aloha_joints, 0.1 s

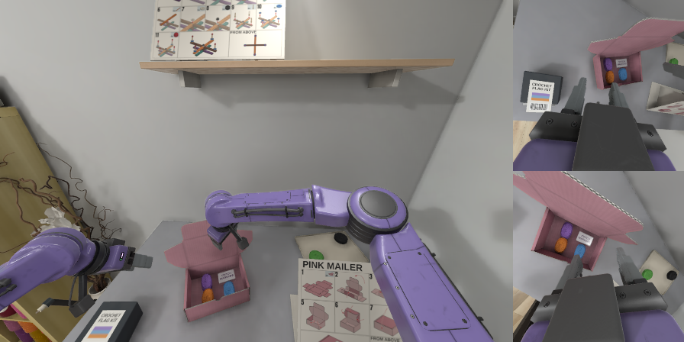R joints 116 20 68 89 -65 -84 53, 594 -53 1075, 41 -5 -91, 57 -77 30, 65. L joints 87 65 103 113 -70 -79 58, 550 199 1092, 43 -35 -83, -29 -93 24, 44. Torso joints 790. Base. Camera 138 -26 1539, 87 -26 -43, -29 -96 0
[1.521, 1.135, 1.800, 1.974, -1.226, -1.379, 1.005, 0.47, 2.021, 0.354, 1.181, 1.556, -1.134, -1.469, 0.930, 0.69, 0.790, 0.000, 0.000, 0.000]

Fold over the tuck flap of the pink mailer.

[1.472, 1.097, 1.832, 1.849, -1.151, -1.319, 0.679, 0.44, 2.011, 0.326, 1.239, 1.488, -1.109, -1.524, 0.782, 0.69, 0.791, 0.000, 0.000, 0.000]
